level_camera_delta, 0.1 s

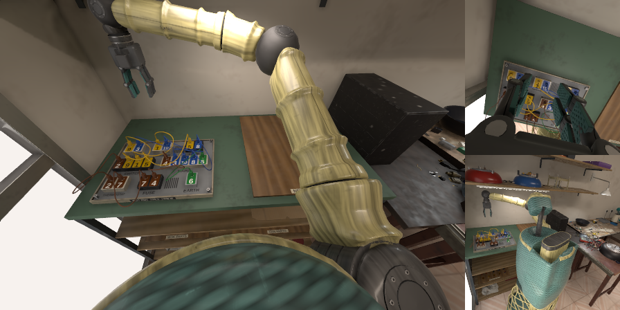R -344 257 590, 0 100 1, 100 0 7, 50. Base. Head -22 46. Camera 528, 0 72 69, 100 0 0

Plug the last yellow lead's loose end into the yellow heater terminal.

R502499501500500500500 B500500500 E501500
